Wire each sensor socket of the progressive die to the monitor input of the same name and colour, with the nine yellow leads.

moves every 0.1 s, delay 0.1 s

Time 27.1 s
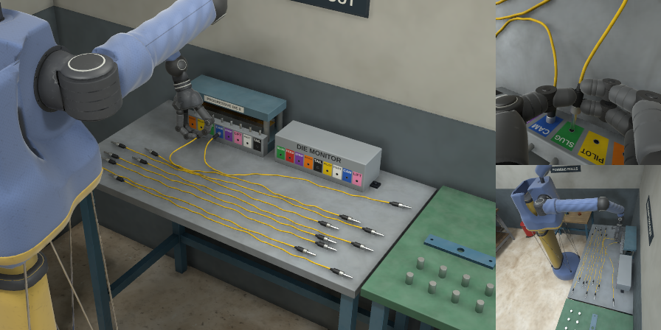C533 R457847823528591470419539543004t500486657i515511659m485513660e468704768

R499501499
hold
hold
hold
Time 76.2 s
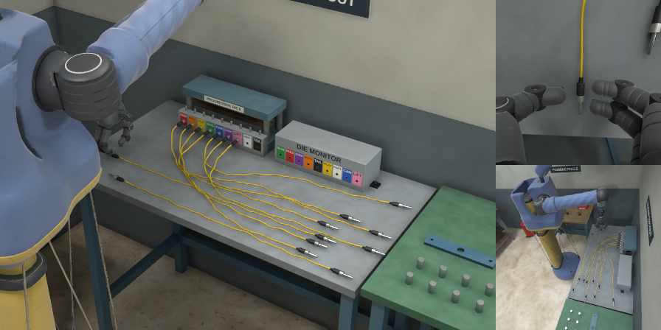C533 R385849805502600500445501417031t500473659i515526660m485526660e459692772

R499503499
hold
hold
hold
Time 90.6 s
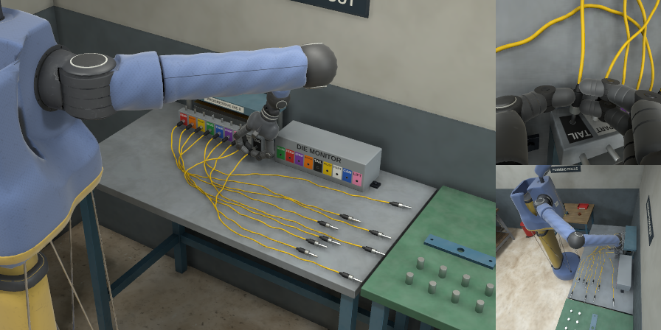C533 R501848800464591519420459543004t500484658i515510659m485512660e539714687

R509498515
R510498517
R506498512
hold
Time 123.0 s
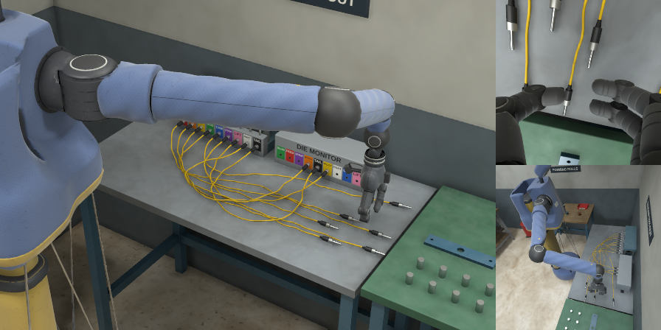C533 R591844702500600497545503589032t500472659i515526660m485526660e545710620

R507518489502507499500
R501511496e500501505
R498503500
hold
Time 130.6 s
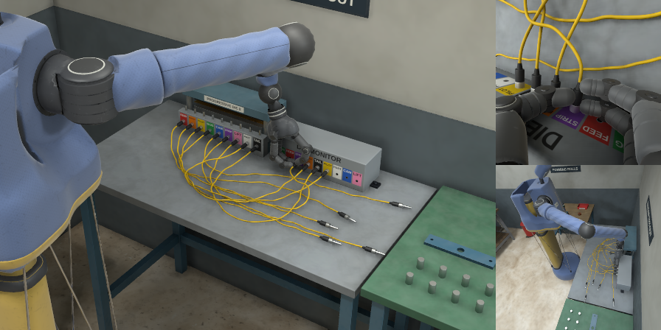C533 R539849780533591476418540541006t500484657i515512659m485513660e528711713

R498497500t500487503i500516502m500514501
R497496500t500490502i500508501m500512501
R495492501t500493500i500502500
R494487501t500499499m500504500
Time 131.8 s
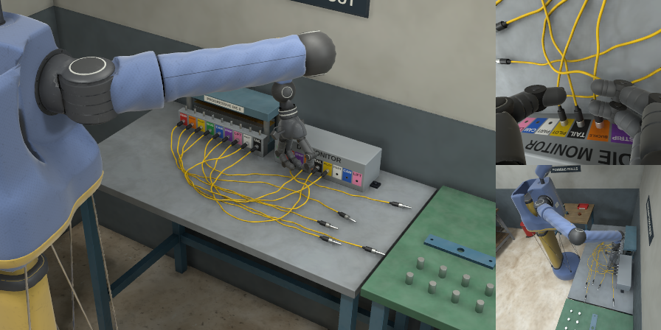C533 R543840756518595476452530583031t500473659i515525660m485526660e541706683

R514497449509535500500
R513498449509534501500
R513498450510534501500
R514499449510533501500
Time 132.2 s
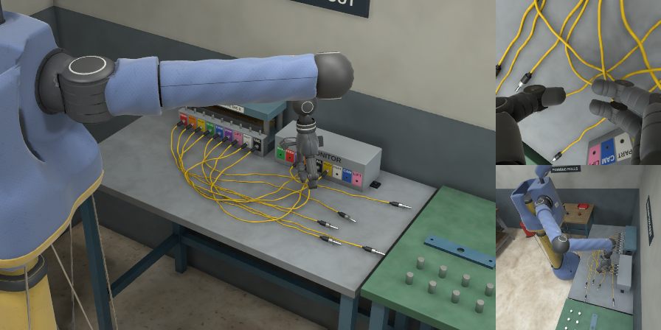C533 R549840737507598483495517598031t500472658i515526660m485526660e546707659

R514503449509534501500
R513510449509534500500
R510517457508529500500
R507522470506519500500
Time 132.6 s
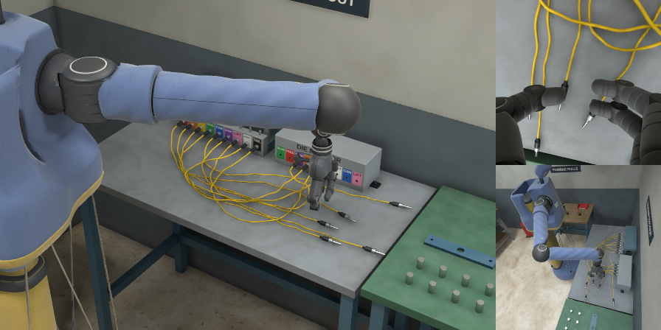C533 R555844715501600495544504590031t500472658i515526660m485526660e546710625

R503519485504510500500
R501512495
R499505499500501500500
hold
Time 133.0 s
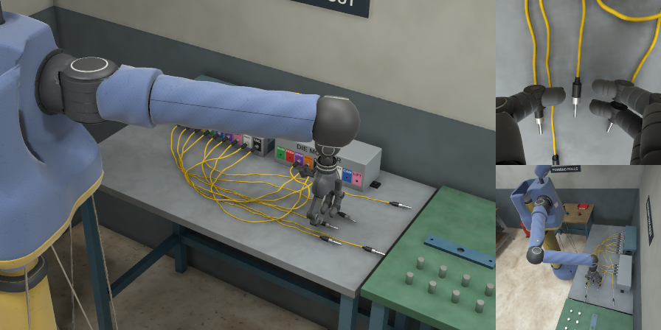C533 R557851710500600500556500583031t500472658i515526660m485526660e544713615

hold
hold
hold
R498503500t500507500i500495500m500495500e501498503
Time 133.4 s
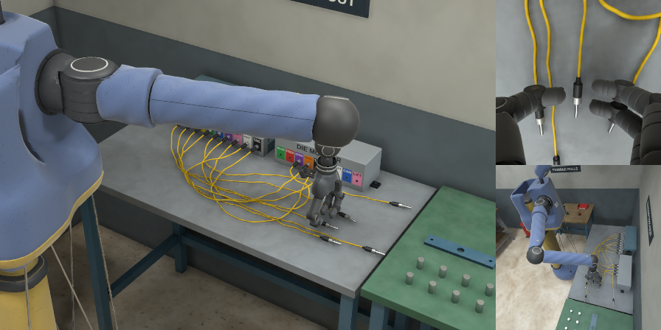C533 R557852709500600499556500583031t500472658i515526660m485526660e544713615

R497508500501499500500
R498509500i500495500m500495500
R498509499t500503500i500495500m500495500
R498507499i500495500m500495500
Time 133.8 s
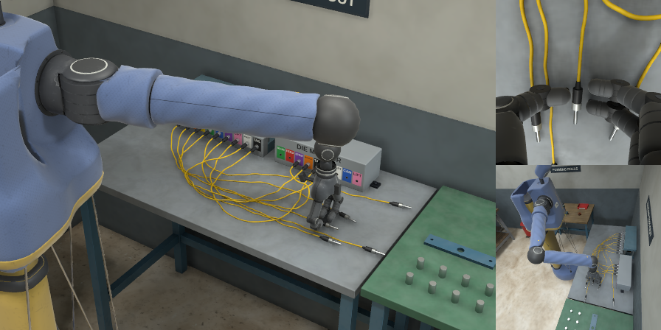C533 R556855709500600500556500583020t500479658i515521660m485521660e544713616

R498503500t500502500i500495500m500495500
Rt500503500i500495500m500495500
Rt500503500i500496500m500495500
Rt500504500i500496500m500495500
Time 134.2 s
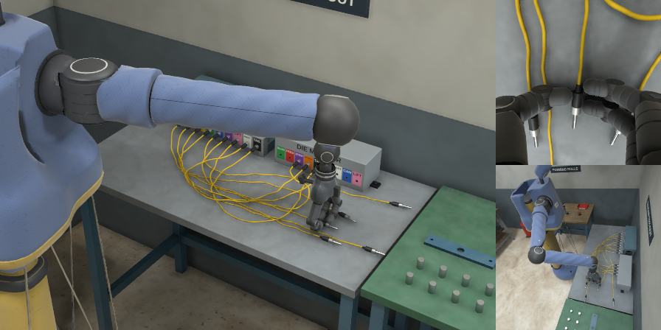C533 R556857710500600500556500583011t500481658i515515660m485515660e544714617

Rt500499500i500496500m500501500
Rt500499500i500501500m500500501
Rt500507496i500495497m500494497
R499499498t500514492i500490494m500488494
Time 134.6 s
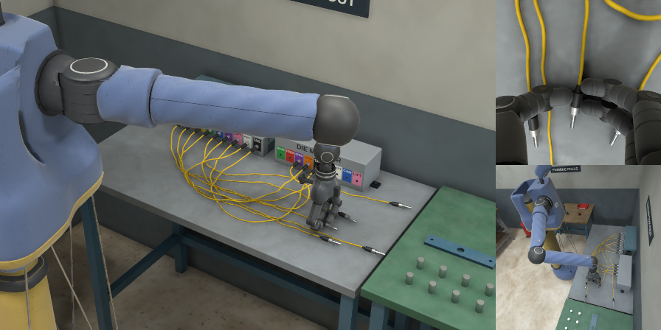C533 R556857710500600500556500583009t500482658i515512659m485514660e544714617

R499489498t500519489i500485492m500484492
R498478500m500485492
R496469504499498500500m500485492
R494466510498493500500t500517489i500485492m500484491
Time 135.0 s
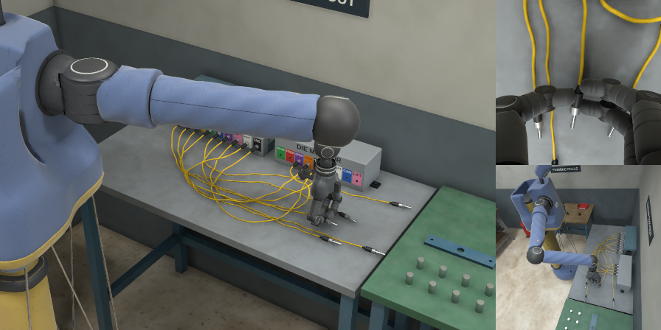C533 R556851710500600500555500583005t500485657i515511659m485512659e544713615

R488472524495484500500t500518489e506491532
R482480538492475501500
R479489547490469501500
R477496549489467500500
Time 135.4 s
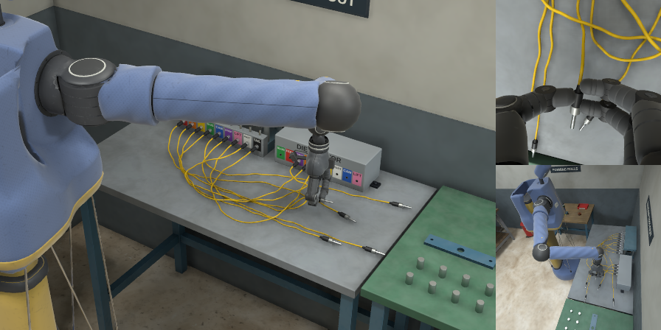C533 R549841724501600490523509597004t500485658i515511659m485512660e547709635

R476498549489466500500e499495585
R476498548490466500500e492495583
R475498548490466500500e488496581
R475499547490467500500e483498579
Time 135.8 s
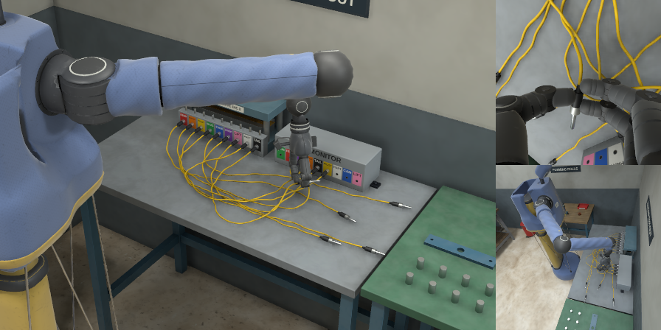C533 R541841743508597479478523595004t500485658i515511659m485512660e545707662

R476502548490467500500e478501577
R475507548490467500500
R476511545490468500500e471506571
R478513542492470500500e470506562
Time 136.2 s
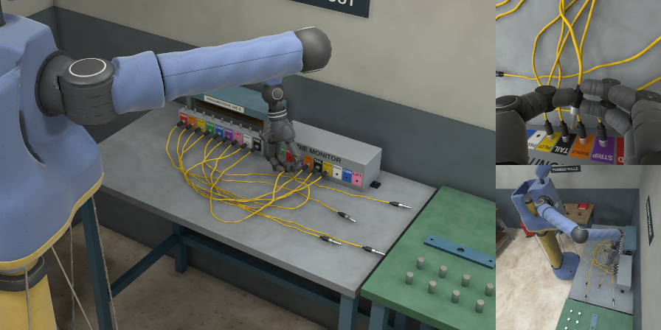C533 R531843764521593471436535568004t500485658i515511659m485512660e536707696

R482513531494477500500e475506548
R490507517496487500500e483502530
R496501507499494500500e492498514
hold
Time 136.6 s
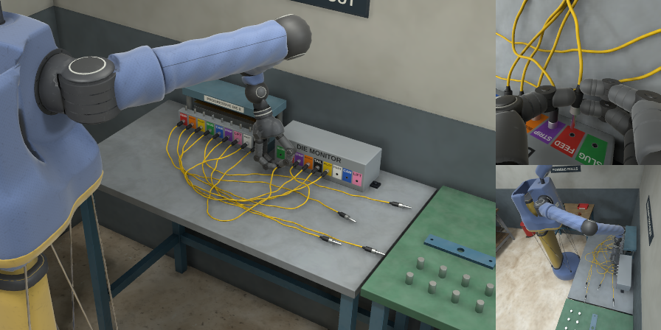C533 R525848776529591469419540543004t500485658i515511659m485512660e525707717

hold
hold
hold
hold
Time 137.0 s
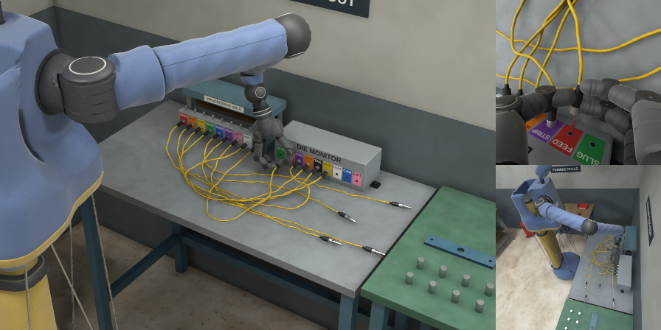C533 R525848776529591470419540543004t500485658i515511659m485512660e525707718

R499498499
R499498498
hold
hold
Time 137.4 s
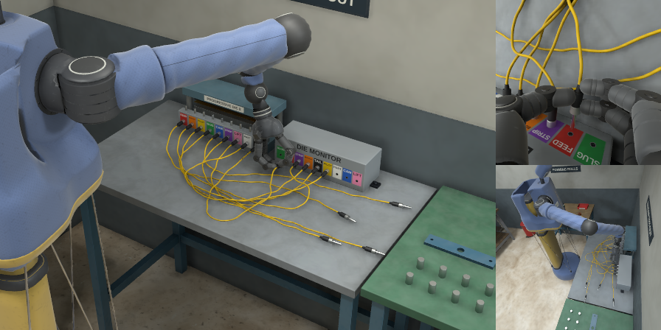C533 R525848776529591470419540543004t500485658i515511659m485512660e525706717

R499498500
R501499502502499499500
R503500505503498498500
R504499506502499498500
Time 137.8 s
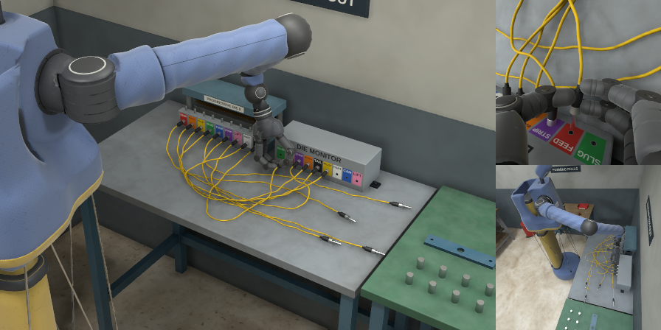C533 R526848777531591473419540543004t500485658i515511659m485512660e525706717

R504498507
R505498509
R506498510
R506498511
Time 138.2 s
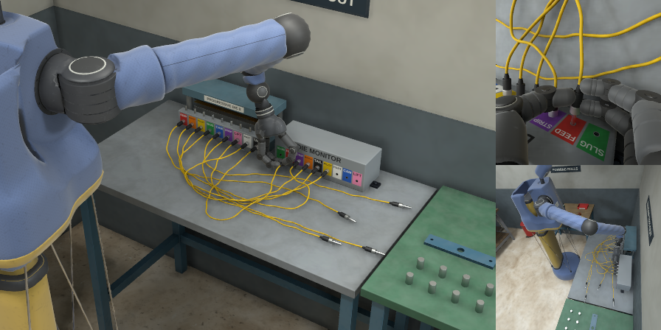C533 R529848780531591473419540543004t500485658i515511659m485512660e524707718

R507498513
R509498515
R509497516
R506497512
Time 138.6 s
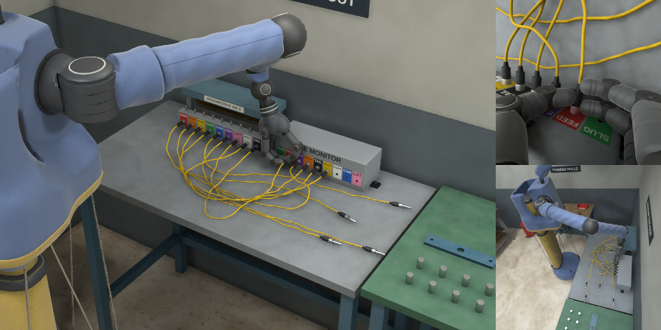C533 R531849784531591473419541543004t500485658i515511659m485513660e522708721

R506498510
hold
hold
R504498507t500515490i500487493m500485492
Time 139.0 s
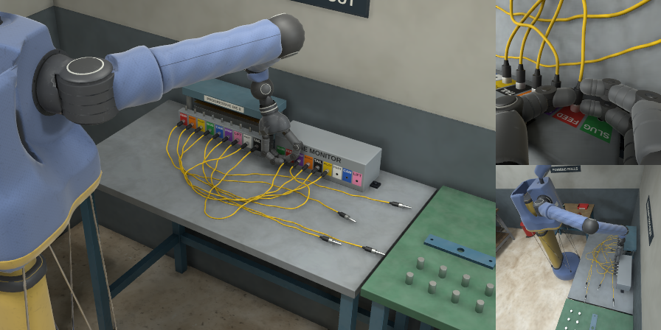C533 R532848785532591473419541543004t500485658i515511659m485512660e522709722

R502498504t500505495i500498497m500496496
R501498502t500492501i500510500m500509499
R500498501t500487501i500515501m500513500
R498498501t500486502i500516502m500514501
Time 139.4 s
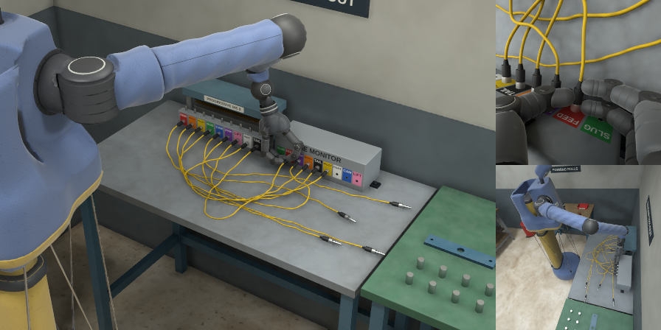C533 R532849785532591474419541543011t500482657i515515658m485515658e522708721

R497496500t500489501i500508501m500513502
R495491501t500493500m500510501
R494486501t500496501i500499500e498494503
R494486498i500495498m500495498e500492501
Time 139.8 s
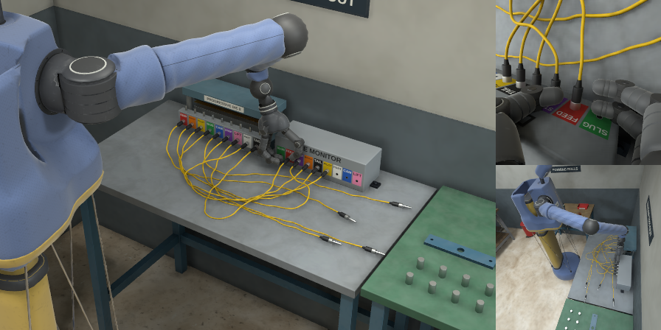C533 R531846785532591474419540543038t500468659i515527660m485531660e523706721

R497488492500502500500t500508498i500489495m500486495
R501489480502508500500t500518491i500484493m500480493
R505490467504514501500t500504499i500502502m500502502
R512489454506521501500t500496503i500510505e525494455
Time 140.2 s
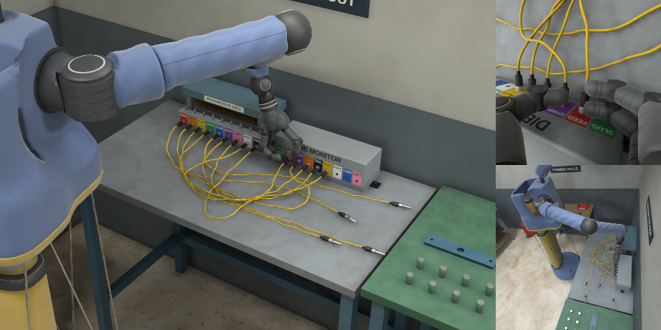C533 R531843779530592473423539550013t500480654i515514655m485515655e525704717

R516491445507527500500e528493444
R516494441508529500500e529498434
R516496443508529501500t500499500e527502429
R516499443508528501500e522506429
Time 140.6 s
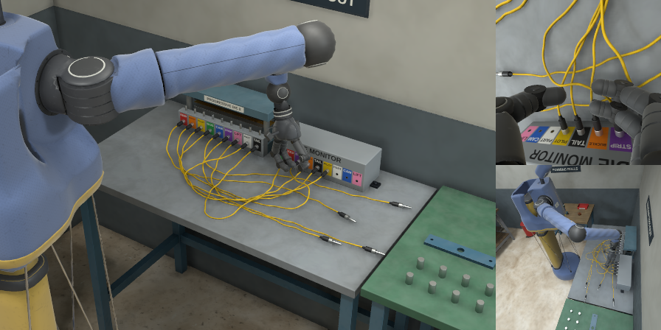C533 R538840756519595475449531580031t500473659i515526660m485526660e538701691

R516498445508527501500
R515499445507527501500
R515498446507526501500
R514498447507526500500
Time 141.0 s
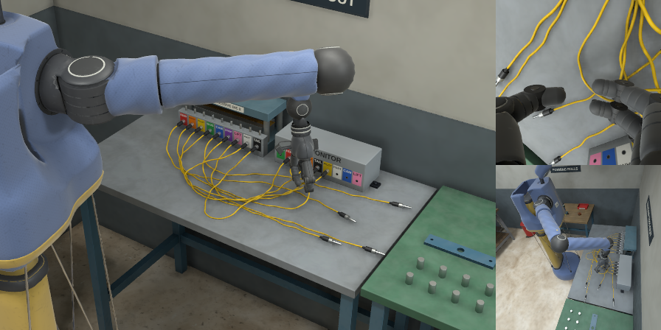C533 R545840732508598481486520597032t500472659i515526660m485526660e546703658

R514498447507526500500
R514499448508525500500
R514504446508526500500
R515511444508527501500
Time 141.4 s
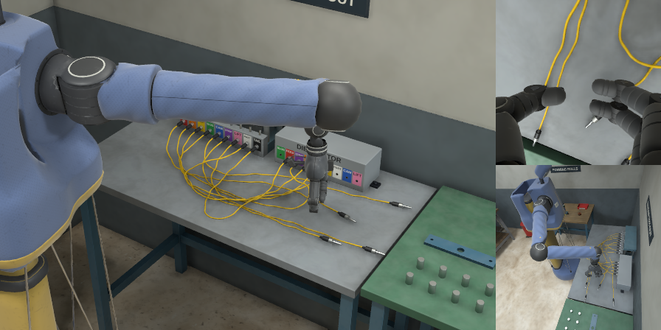C533 R551840709502600491525508596032t500472659i515526660m485526660e545707623

R513518453507523501500
R508522467505515500500
R504518484502508499500
R501511494
